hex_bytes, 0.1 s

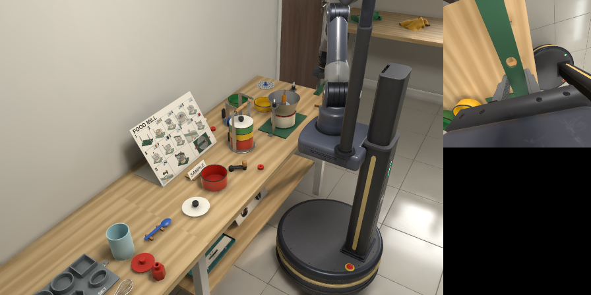R 515 1057 1997, 0 100 1, 84 1 -55, 33. Base. Camera 1182, -3 59 81, 100 5 0

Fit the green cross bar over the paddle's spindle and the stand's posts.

6DB86676A80280280EFFF800800800
